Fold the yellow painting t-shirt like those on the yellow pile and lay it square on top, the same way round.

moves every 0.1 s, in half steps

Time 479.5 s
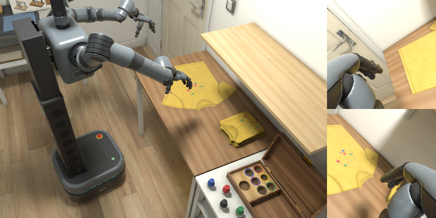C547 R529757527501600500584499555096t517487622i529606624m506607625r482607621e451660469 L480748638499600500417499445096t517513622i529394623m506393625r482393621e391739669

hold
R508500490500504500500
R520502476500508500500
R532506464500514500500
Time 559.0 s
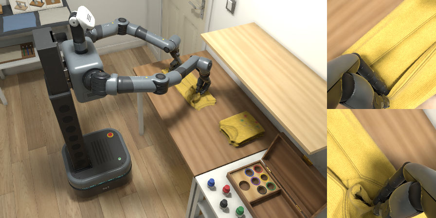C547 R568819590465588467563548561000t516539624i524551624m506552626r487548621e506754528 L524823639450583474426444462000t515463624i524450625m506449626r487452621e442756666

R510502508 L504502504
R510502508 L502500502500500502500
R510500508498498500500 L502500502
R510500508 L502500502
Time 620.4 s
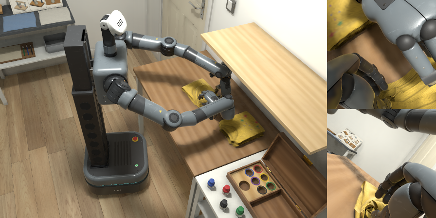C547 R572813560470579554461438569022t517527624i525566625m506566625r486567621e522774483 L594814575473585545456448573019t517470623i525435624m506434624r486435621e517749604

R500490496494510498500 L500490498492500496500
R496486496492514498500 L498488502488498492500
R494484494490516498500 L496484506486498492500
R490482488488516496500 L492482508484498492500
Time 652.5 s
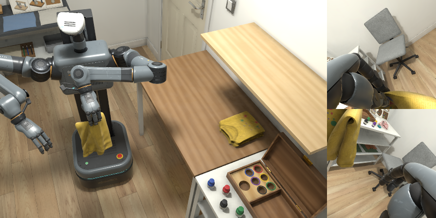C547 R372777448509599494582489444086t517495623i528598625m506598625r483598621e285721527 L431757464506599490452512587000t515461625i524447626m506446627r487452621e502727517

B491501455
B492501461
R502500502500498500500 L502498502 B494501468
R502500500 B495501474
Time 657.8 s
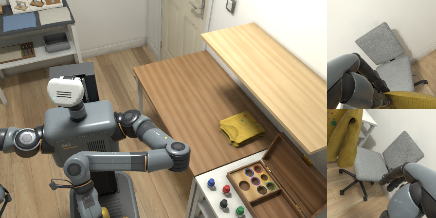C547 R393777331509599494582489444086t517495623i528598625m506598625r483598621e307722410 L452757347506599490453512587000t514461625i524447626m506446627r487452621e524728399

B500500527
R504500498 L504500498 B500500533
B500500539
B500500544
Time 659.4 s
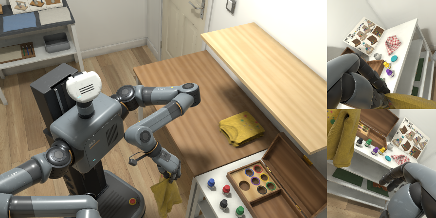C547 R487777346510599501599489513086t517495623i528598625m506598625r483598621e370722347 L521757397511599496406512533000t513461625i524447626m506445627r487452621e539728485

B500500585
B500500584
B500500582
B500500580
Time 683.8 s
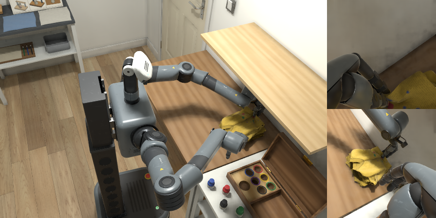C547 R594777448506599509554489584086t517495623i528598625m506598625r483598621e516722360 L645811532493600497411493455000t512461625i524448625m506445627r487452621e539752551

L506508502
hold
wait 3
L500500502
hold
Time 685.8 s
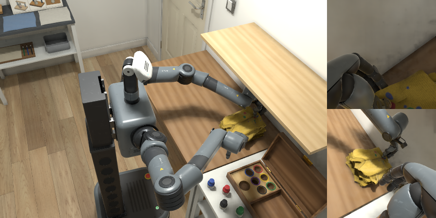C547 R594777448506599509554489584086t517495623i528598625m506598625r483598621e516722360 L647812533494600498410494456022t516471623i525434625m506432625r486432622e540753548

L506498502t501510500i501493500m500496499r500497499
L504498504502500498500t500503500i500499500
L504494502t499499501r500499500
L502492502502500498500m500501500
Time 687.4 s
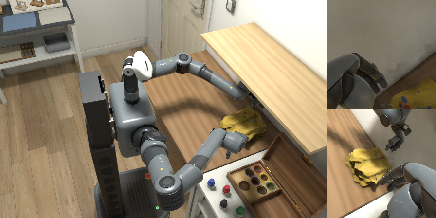C547 R594777448506599509554489584086t517495623i528598625m506598625r483598621e516722360 L643796533504600502407505463030t517476624i526430625m506430625r485430621e535746561

L460488506500510498500
L452488506500512500500e466484556
Re500502500 L444488506500512500500e462482556
L436488506500512500500e456488558
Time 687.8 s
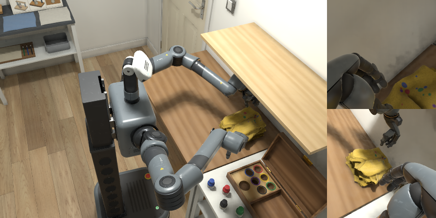C547 R593777448506599509554489584086t517495623i528598625m506598625r483598621e517721360 L632793535507600502404507472030t517476624i526430625m506430625r485430621e528743573

L428492508500512500500e450490558
L424490508498514500500e446486556
L420494508498514500500e440488554
L418494506500512500500
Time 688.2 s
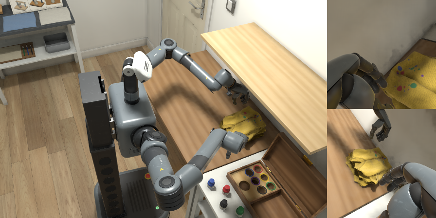C547 R593777448506599509554489584086t517495623i528598625m506598625r483598621e516722360 L615791537508600501402509481029t517476624i526430625m506430625r485430621e516740586

L418498504500512500500
L422496504500512500500
L426500504500510502500
L430500502500510502500
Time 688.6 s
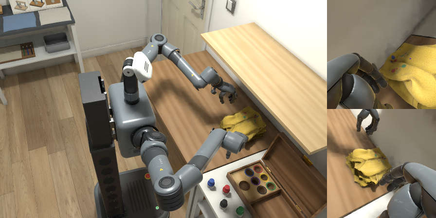C547 R593777448506599509554489584086t517495623i528598625m506598625r483598621e516722360 L598790537509600501401509490029t517476624i526430625m506430625r485430621e503739594

L438500500500510500500
L444502500500510500500
L454502500500508500500
L464502498e472486508
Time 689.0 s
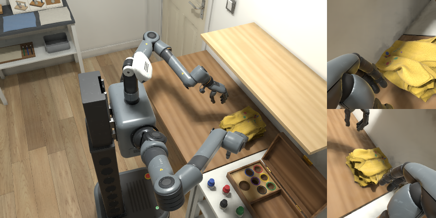C547 R593777448506599509554489584086t517495623i528598625m506598625r483598621e516722360 L588790537511599501401511496029t517476624i526430625m506430625r485430621e492738599

L480502498498502502500e484488504
hold
hold
hold
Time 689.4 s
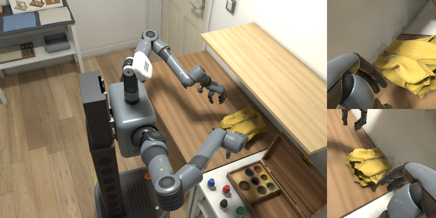C547 R594777448506599509554489584086t517495623i528598625m506598625r483598621e516722360 L585791537510600500401510497029t517476624i526430625m506430625r485430621e490736599

L506502494502506500500t500502500i500497500m500497500r500497500
L512506486502510500500t500508500i501492500m500492500r499492500
L516508480500512502500t500513500i501487500m500487500r499488500
L518508478500514502500t500517500i502484500m500483500r499486500
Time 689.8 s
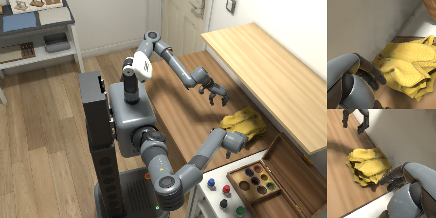C547 R594777448506599509554489584086t517495623i528598625m506598625r483598621e516722360 L588792534509600500401509505048t517485624i526421625m506421625r485421621e493737598

L520508474500516500500t500518500i502482500m500482500r499484500
L520510472500518502500t500519500i501484500m500482500r498481500
L524508470500520502500t500518499i501486500m500482500r498481500
L530508464500520502500t500513498i501490499m500487500r499489500
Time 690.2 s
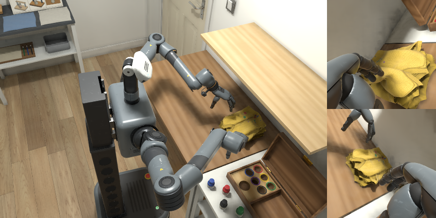C547 R593777448506599509554489584086t517495623i528598625m506598625r483598621e516722360 L593794527507600499402507519093t517508623i528399625m506398625r483398622e499739596

L536508458502520504500i501492498r499492499
L540508454504522506500
L544504448504522508500
L546504446504522508500e564490452
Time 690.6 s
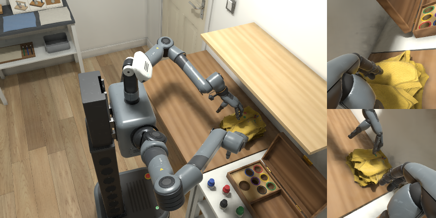C547 R594777448506599509554489584086t517495623i528598625m506598625r483598621e516722360 L601795518502600500406502533096t517512622i529397624m506393625r482393621e512740589

L548504444504524508500e564492446
L548504444504524510500
L544506446506522510500
L538508450506518510500
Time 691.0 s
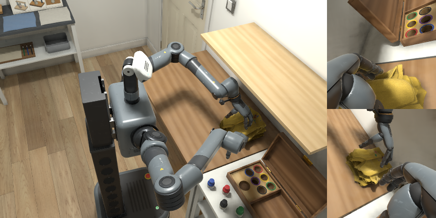C547 R594777448506599509554490584086t517495623i528598625m506598625r483598621e516722360 L611797506494600504414493550096t517513622i529397624m506393625r482393621e526739576

L530510456508516510500
L524514462508514510500
L518516468508512510500
L514516474508512510500
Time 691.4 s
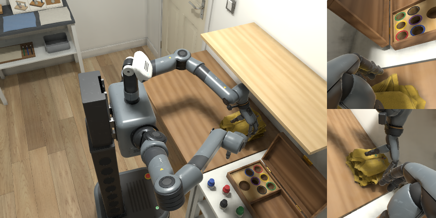C547 R594777448506599509554489584086t517495623i528598625m506598625r483598621e516722360 L616800497486598511421482559096t517513622i529397624m506393625r482393621e534741563

L510516480508510508500
L506518486508508506500
L502518492506506506500
L500516498504504504500
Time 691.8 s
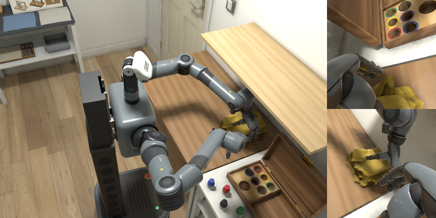C547 R594777448506599509554489584086t517495623i528598625m506598625r483598621e516722360 L617804494480597517427474563096t517513622i529397624m506393625r482393621e538743555

L500516500502502502500
L500516502502500502500
L498516504504502504500
L498514504
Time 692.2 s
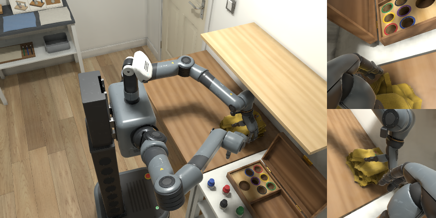C547 R594777448506599509554489584086t517495623i528598625m506598625r483598621e516722360 L617808494478595520429470563096t517513622i529397624m506393625r482393621e539744553

L500512504502502502500
L500510504502502502500e502498494
hold
L500500500
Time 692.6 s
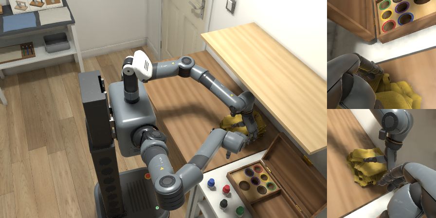C547 R594777448506599509554489584086t517495623i528598625m506598625r483598621e517721360 L617810495477595521429469564096t517513622i529397624m506393625r482393621e539744552

hold
hold
L496498506500502500500
L494498512500504500500
L494498514500508502500
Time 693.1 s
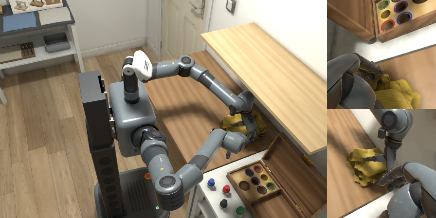C547 R594777448506599509554489584086t517495623i528598625m506598625r483598621e517721360 L616810496478595522430469565096t517513622i529397624m506393625r482393621e539744553

L494496516500510502500
L492496516500512500500
L492496516500514500500
L492494518500514500500
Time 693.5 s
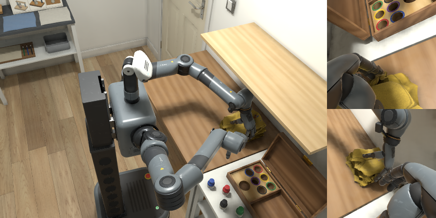C547 R594777448506599509554489584086t517495623i528598625m506598625r483598621e517721360 L615809499479595523436469570096t517513622i529397624m506393625r482393621e537744556

L492494518500514500500
L494496518500512500500
L494496518500512502500
L494496516500512502500
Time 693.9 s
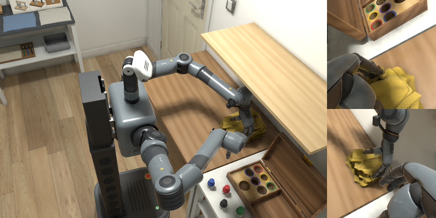C547 R594777448506599509554489584086t517495623i528598625m506598625r483598621e517721360 L614808504482595525445469577096t517513622i529397624m506393625r482393621e536744559

L494496514500510500500
L494498510500506500500
L496500508500504500500
hold
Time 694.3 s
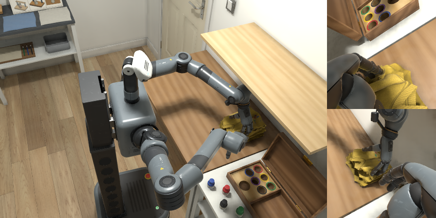C547 R594777448506599509554489584086t517495623i528598625m506598625r483598621e517721360 L613807506483595526449469580096t517513622i529397624m506393625r482393621e535745561

hold
hold
L500494500
L500486498
L502480496
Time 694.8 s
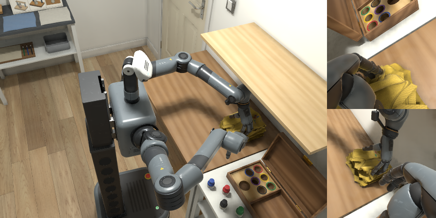C547 R594777448506599509554489584086t517495623i528598625m506598625r483598621e517721360 L613806506483595526449469580096t517513622i529397624m506393625r482393621e535744561

L502478496
L502474496
L502470496e502480494
L498468500496502498500
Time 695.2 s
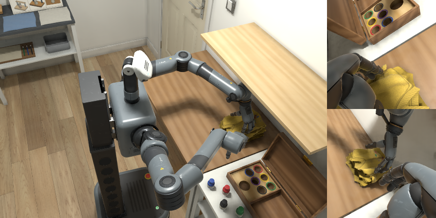C547 R594777448506599509554489584086t517495623i528598625m506598625r483598621e517721360 L613800505484595526449469580096t517513622i529397624m506393625r482393621e536741560

L496470504494502498500
L494482508494498498500
L492492510494498496500
L490496516492498496500
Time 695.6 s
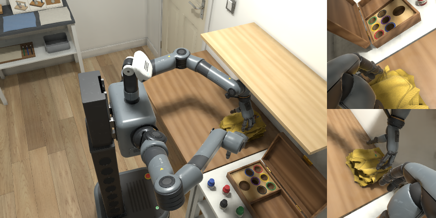C547 R594777448506599509554489584086t517495623i528598625m506598625r483598621e517721360 L612796506486596522448473581096t517513622i529397624m506393625r482393621e533740565

L488494520492496494500
L482496526490496494500
L480498530490496494500
L478498534490496494500
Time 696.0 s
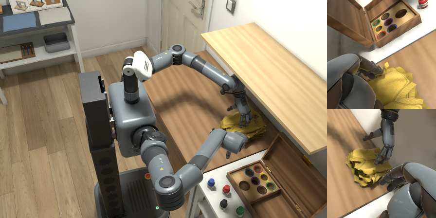C547 R594777448506599509554489584086t517495623i528598625m506598625r483598621e517721360 L609795512490598515445482582096t517513622i529397624m506393625r482393621e527741574

L478500536492496496500
L480500532492496496500
L484502526494496498500
L492500514e484496514
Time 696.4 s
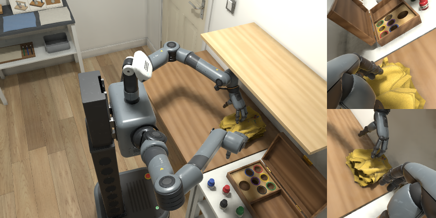C547 R593777448506599509554489584086t517495623i528598625m506598625r483598621e517721360 L605795518494599509442489581096t517513622i529397624m506393625r482393621e520742582

L498500504e496490502
L500500500500500500500e500498500
Le500500500
hold
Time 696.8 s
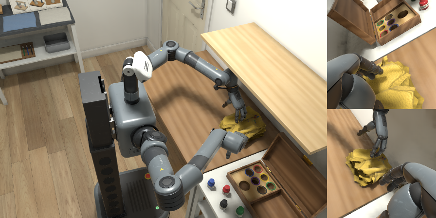C547 R594777448506599509554489584086t517495623i528598625m506598625r483598621e516722360 L604795519493599509442489580096t517513622i529397624m506393625r482393621e520741583

hold
R502502508t500503500i500497500m500498500r500497500 L508500500500504500500
R502506518t500509500i499491500m500492500r501492500 L516500502500506500500
R504508526502502498500t500512500i499488500m500488500r501488500 L522502504502508500500
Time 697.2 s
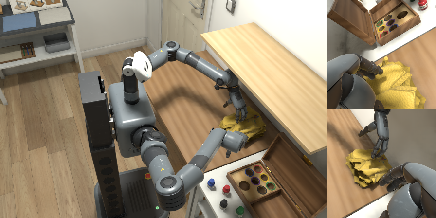C547 R594777449506599509554489583083t517497624i528596625m506597625r483597621e518722360 L605795519494599509443489582096t517513622i529397624m506393625r482393621e521741581

R506508530t500512500i499488500m500488500r501488500 L524502506502510500500
R504510534502502498500t500512500i499488500m500488500r501488500 L526502504502510500500
R506514538502504500500t500512500i499488500m500488500r501488500 L528502504502510500500
R508516542502504498500t500511500i499488500m500488500r501488500 L530502506502510500500
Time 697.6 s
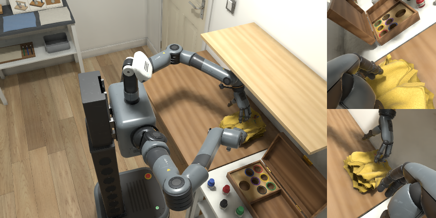C547 R595780456507599510555488582053t517511624i527581625m506582625r484582621e525725361 L611796520494599510449488585096t517513622i529397624m506393625r482393621e525743577

R508518544t500509500i500495500m500495500r500495500 L530502506502510500500
R508520548502502498500t500502500i500495500m500495500r500495500 L528502506502510500500
R510520550502504498500t500502500i500498500 L524500504502510500500
R510524550502504498500t500502500m500498500 L522500504502508500500
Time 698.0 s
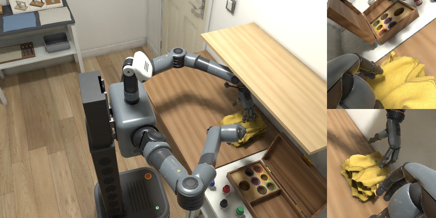C547 R597784467508599511557487581035t517520624i526572625m506573625r485573621e536730364 L617797521494599512456487589096t517513622i529397624m506393625r482393621e530745570

R510526552502504498500t501513498i499493499m500496499 L518500504502506500500
R512526552504504498500t500502500i500499500m500499500 L510500502
R512526550504504496500i500501500
R510526548502504496500
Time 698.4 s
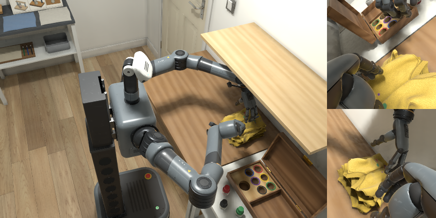C547 R600790479510599513560484579027t517525623i526569624m506570625r485571621e547738370 L620797522494599513460486590096t517513622i529397624m506393625r482393621e532745567

R508528544502504498500 L498500500
R510528540
R510526538502502498500
R508526534504504498500
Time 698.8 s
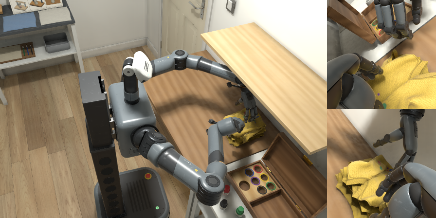C547 R602796489511599513561483577030t517523624i526571625m506570625r485571621e555746377 L620797522495599513459486590096t517513622i529397624m506393625r482393621e532745567

R508526530504504498500e522526524
R508524524
R506522522502502498500
R504520516502504498500
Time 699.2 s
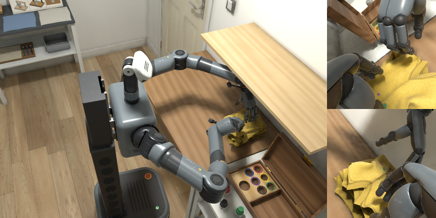C547 R604802495512598515563481575030t517523624i526571625m506570625r485571621e559752382 L620797522495599513459486590096t517513622i529397624m506393625r482393621e532745567

R504518512
R504514508502502498500
R502512506
R500506504
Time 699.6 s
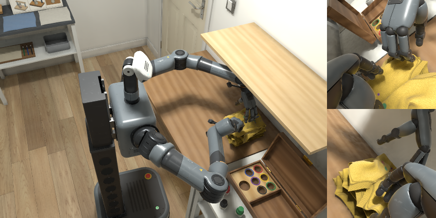C547 R605805497513598516564479574030t517523624i526571625m506570625r485571621e560755383 L620797522495599513459486590096t517513622i529397624m506393625r482393621e532745567

hold
hold
R502506502
R504512504 L500500500
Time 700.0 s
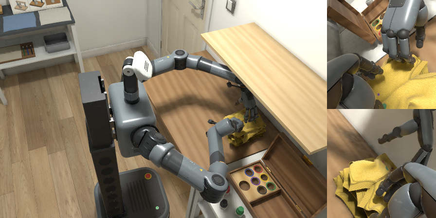C547 R605806497513598516564479574030t517523624i526571625m506570625r485571621e560756384 L620797522495599513459486590096t517513622i529397624m506393625r482393621e532745567

R506518506
R506520508
R504520506
R502518504500500498500
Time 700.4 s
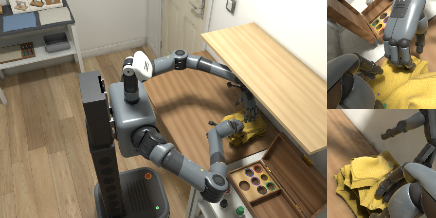C547 R606811499514598516564479574030t517523624i526571625m506570625r485571621e561759385 L620797522495599513459486590096t517513622i529397624m506393625r482393621e532745567

R500516502
R502512500
R502506500
hold
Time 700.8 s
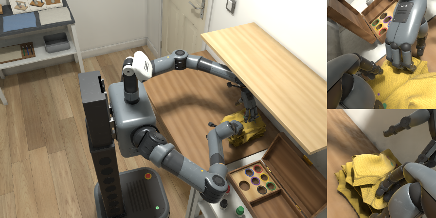C547 R607813499514598516564479574030t517523624i526571625m506570625r485571621e561761386 L620797522495599513459486590096t517513622i529397624m506393625r482393621e532745567

hold
R500502500504502498500t500503500i500498500m500497500r500497500
R500502502508502494500t500505500i500495500m500495500r500495500
R500502502510500492500m500495500r500495500
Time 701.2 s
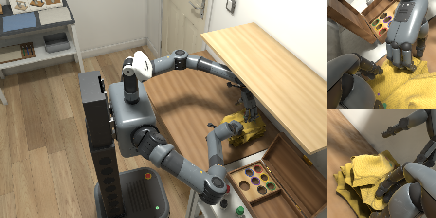C547 R607813499516597518564475573026t517525624i526569625m506568625r485569621e560763385 L620797522495599513459486590096t517513622i529397624m506393625r482393621e532745567

R500502502510500490500t500504500i500495500m500495500r500495500
R502502502510500490500t500504500i500495500m500495500r500495500
R502500502512500492500t500504500i500495500m500495500r500495500
R500502502512500492500t500504500i500495500m500494500r500495500
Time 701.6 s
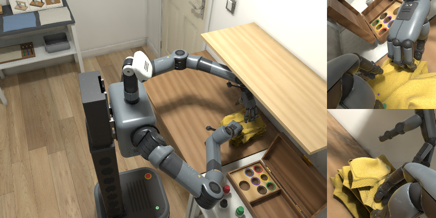C547 R607813500524593527562464570015t517530624i525562625m506561625r486562621e557768383 L620797522495599513459486590096t517513622i529397624m506393625r482393621e532745567

R500502502510500490500t500499500i500495500m500494500r500495500
R502502502510500490500i500495500m500494500r500494500
R502502502510500492500i500495500m500494500r501494500e486522494
R502504500508500494500i499495500m500494500r501494500
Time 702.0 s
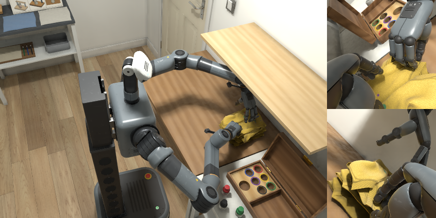C547 R607813500530589534559455567010t517528624i524556625m506554625r487555621e554773381 L620797522495599513459486590096t517513622i529397624m506393625r482393621e532745567

R502504500506500496500i499494500m500494500r501494500
Ri499494500m500494500r501494500
Ri499494499m500495499r500495499
Rt500511498i500495498m500497498
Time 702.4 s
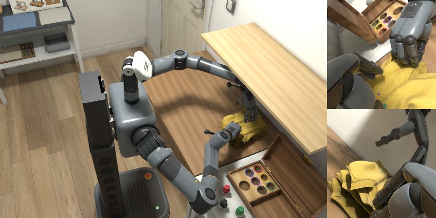C547 R607813500531588535558453566004t517528624i524550625m506548625r487549621e552775381 L620797522495599513459486590096t517513622i529397624m506393625r482393621e532745567

Rt502526492i499488495m500493496
Rt504538484i499482491m500490494
Rt505537482i498481490m500489494
Rt505537482i498480490m500488494
